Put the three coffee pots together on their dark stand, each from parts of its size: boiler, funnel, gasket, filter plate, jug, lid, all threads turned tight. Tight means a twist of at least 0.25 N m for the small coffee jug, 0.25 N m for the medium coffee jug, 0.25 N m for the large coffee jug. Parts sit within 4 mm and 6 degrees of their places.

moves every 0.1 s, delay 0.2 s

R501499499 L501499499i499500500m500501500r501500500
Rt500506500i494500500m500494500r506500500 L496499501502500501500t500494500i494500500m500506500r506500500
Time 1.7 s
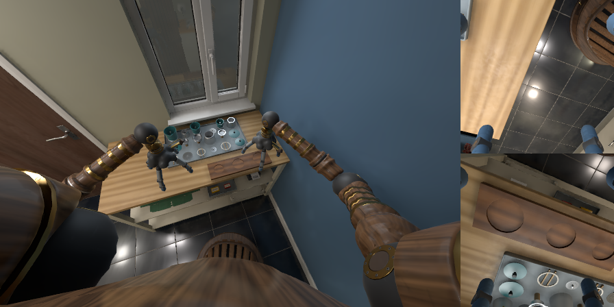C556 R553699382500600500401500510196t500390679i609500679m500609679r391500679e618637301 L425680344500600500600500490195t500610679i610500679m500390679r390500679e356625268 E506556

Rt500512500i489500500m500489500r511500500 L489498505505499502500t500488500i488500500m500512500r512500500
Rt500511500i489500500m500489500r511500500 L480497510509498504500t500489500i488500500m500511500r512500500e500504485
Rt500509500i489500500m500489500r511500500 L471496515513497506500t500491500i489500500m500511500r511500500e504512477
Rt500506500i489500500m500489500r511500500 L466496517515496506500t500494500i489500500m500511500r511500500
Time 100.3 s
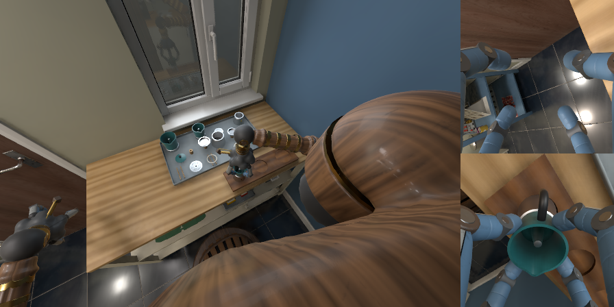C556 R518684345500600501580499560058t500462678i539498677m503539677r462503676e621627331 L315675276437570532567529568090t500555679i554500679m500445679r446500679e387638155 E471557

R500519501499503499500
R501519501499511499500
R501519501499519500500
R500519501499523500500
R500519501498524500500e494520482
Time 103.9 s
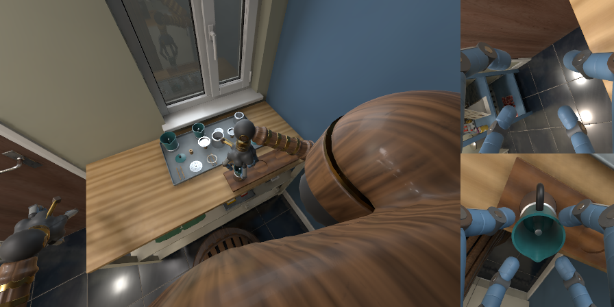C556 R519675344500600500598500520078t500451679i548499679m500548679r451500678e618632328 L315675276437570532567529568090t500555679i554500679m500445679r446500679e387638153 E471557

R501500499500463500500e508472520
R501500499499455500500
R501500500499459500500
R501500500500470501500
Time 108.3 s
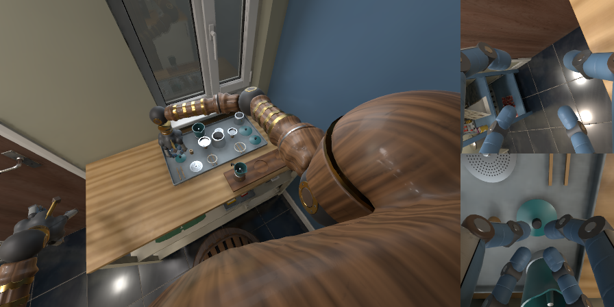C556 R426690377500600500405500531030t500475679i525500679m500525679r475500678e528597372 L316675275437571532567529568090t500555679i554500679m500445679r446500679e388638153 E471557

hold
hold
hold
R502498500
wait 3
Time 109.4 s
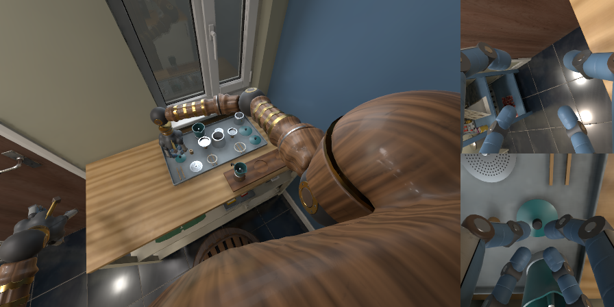C556 R426693378500600500405500531030t500475679i525500679m500525679r475500678e528598372 L316675275437571532567529568090t500555679i554500679m500445679r446500679e388638153 E471557

R501522499501500500500e493510494
R501516499e493505496
R501508500
hold
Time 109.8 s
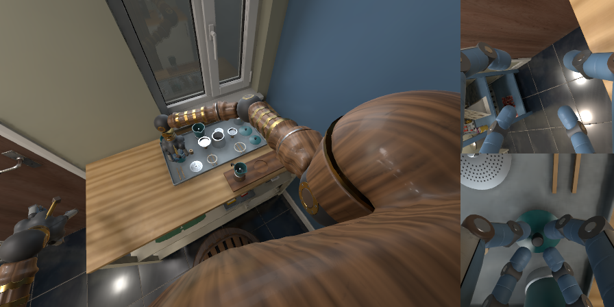C556 R426703377500600500405500531030t500475679i525500679m500525679r475500678e526603369 L316675275437571532567529568090t500555679i554500679m500445679r446500679e388638153 E471557

hold
hold
Rt500505500i495500500m500496500r504500500
hold
Rt500505500i495500500m500495500r504500500
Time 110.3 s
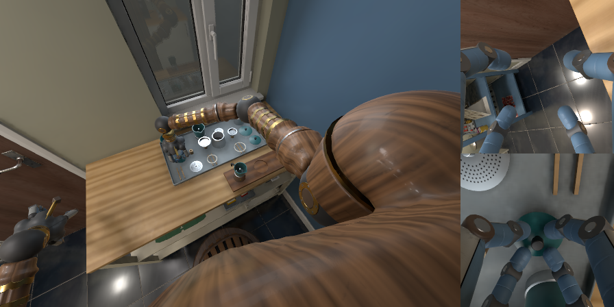C556 R426704377500600500405500531030t500475679i525500679m500525679r475500678e526604369 L316675275437571532567529568090t500555679i554500679m500445679r446500679e388638153 E471557

Rt500505500i494500500m500495500r504500500
Rt500505500i495500500m500495500r504500500
Rt500505500i494500500m500495500r504500500
Rt500505500i494500499m500495500r505500500
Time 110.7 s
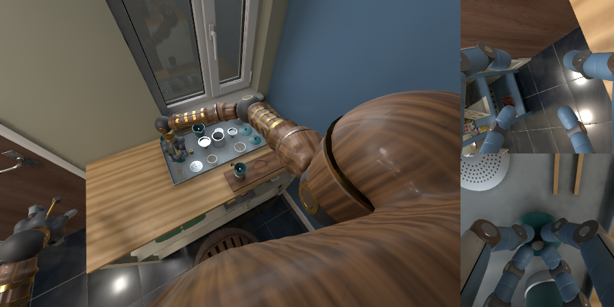C556 R426704377500600500405500531018t500482679i519500679m500519679r480500679e526604369 L316675275437571532567529568090t500555679i554500679m500445679r446500679e388638153 E471557

Rt500501499i494500499m500499499r505500500
Rt500500499i498500499m500500499r502500500
Rt500508496i490500495m500490495r508500496
Rt500514493i482500489m500482490r516500490
Rt500517490i476500484m500476486r522500485
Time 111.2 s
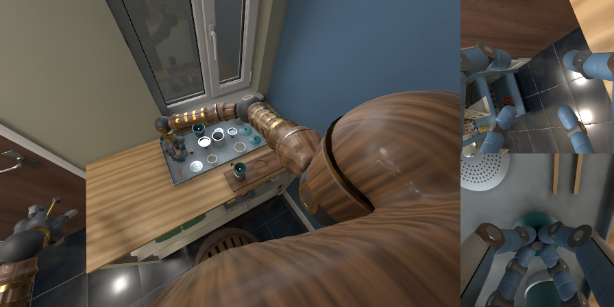C556 R426704377500600500405500531012t500485679i515500680m500517679r484500679e526604369 L316675275437571532567529568090t500555679i554500679m500445679r446500679e388638153 E471557

Rt500514492i480500487m500480488r518500488
Rt500511494i484500490m500484491r514500491
Ri484500491
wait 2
R502488500
R502475499
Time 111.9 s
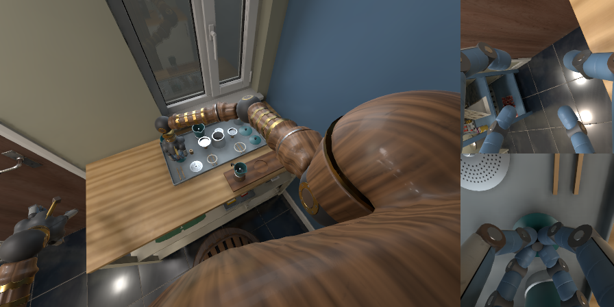C556 R426704377500600500405500531010t500486679i514500679m500516679r484500678e526604369 L316675275437571532567529568090t500555679i554500679m500445679r446500679e388638153 E471557

R505463498i483500490m501483491r516500491e506482508
R510455496e511479510
R519454493t500513492i480500488m500481489r518499489e520479511
R529459489t500515492i478500487m500478487r520499488e528481511
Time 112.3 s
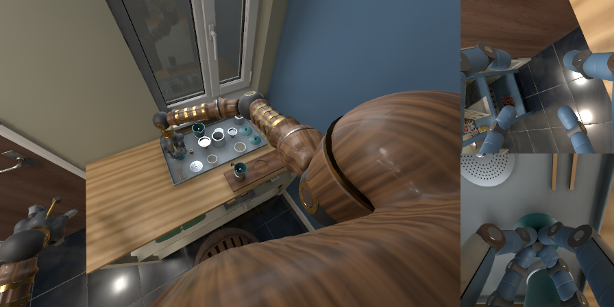C556 R427695377500600501405500531010t500486679i514500679m500516679r485500678e529600371 L316675275437571532567529568090t500555679i554500679m500445679r446500679e388638153 E471557

R538467487499499500500t500515491i477500486m500477486r521499487e535486509
R544475485e539489507
R548483483i478500486r521500487
R549488482499499499500
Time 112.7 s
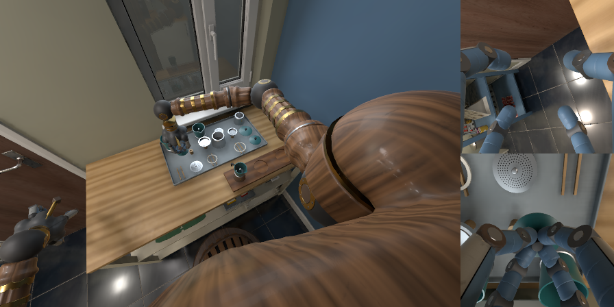C556 R438677373499600501405499531010t500486679i514500679m500515679r485500678e542591376 L316675275437571532567529568090t500555679i554500679m500445679r446500679e388638153 E471557

R550490482
R550490482e543496497
R550490482e544492496
R550490482499499499500
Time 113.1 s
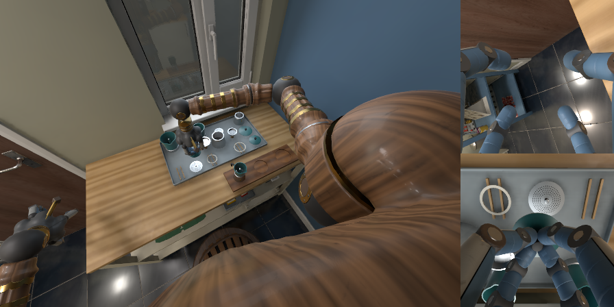C556 R459671366499600501404499530009t500486679i514500679m499515679r485500678e562589377 L315675275437571532567529568090t500555679i554500679m500445679r446500679e388638153 E471557

R550490482
R550490482
R550490482
R550490482499499499500e546489484
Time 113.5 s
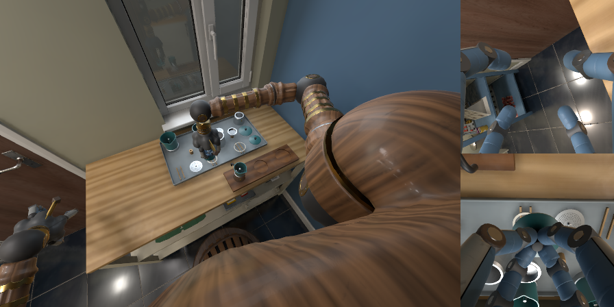C556 R483666357499600501404499529009t500486679i514500679m499515679r485500678e588585372 L315675275437571532567529568090t500555679i554500679m500445679r446500679e388638153 E471557

R550491482e546487481
R549491482e546488478
R543495484
R536502487499499499500
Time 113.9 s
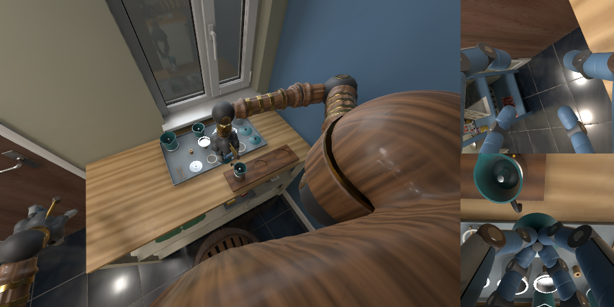C556 R504662349499600501404499528009t500486679i514500679m499515679r485500678e610581363 L315675275437570532567529568090t500555679i554500679m500445679r446500679e387638153 E471557

R525512491
R516520494t500511494i484499490m501484491r515500491
R508522497i483499490m501483491r516500491
R503519498t500513493i481500488m501481489r518500489
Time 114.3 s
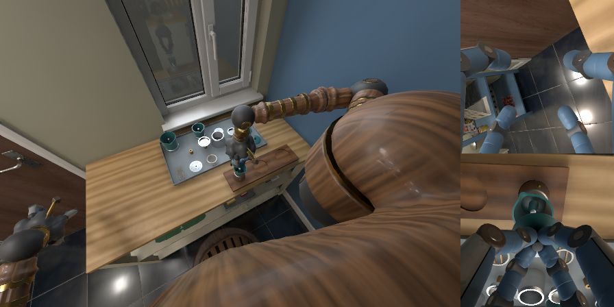C556 R517664345500600500404500527009t500486679i514500679m499515679r485500678e620582356 L315675276437570532567529568090t500555679i554500679m500445679r446500679e387638153 E471557

R501510499t500515492i478500487m501479487r520500488
R500502499t500515491i477500486m501477486r521500487
hold
hold
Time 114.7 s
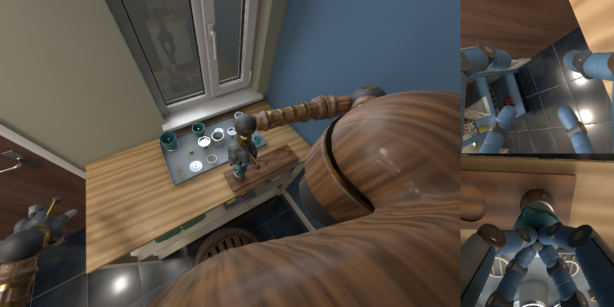C556 R519671344500600500404500527010t500486679i514500679m500515679r485500678e621585354 L315675276437571532567529568090t500555679i554500679m500445679r446500679e387638153 E471557

hold
hold
hold
R500500499
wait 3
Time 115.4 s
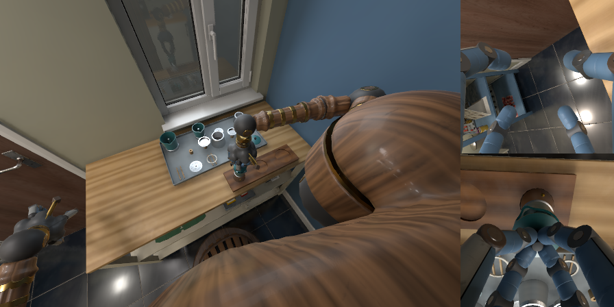C556 R518671344500600500404500527009t500486679i514500679m500515679r485500678e621585355 L315675276437571532567529568090t500555679i554500679m500445679r446500679e387638153 E471557

R501504499
R502509499
R501509500
R501507499
hold
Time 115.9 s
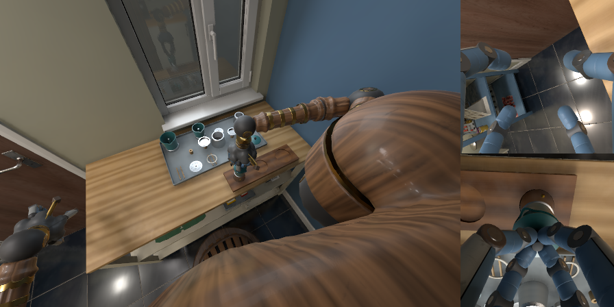C556 R519674344500600500404500527009t500486679i514500679m500515679r485500678e621587354 L315675276437571532567529568090t500555679i554500679m500445679r446500679e387638153 E471557

Rt500513493i481500488m501481489r518499489
Rt500514492i479500487m501479488r520499488
Ri478500486m501478487r521499487
Rt500511493i483500489m501483490r516500490
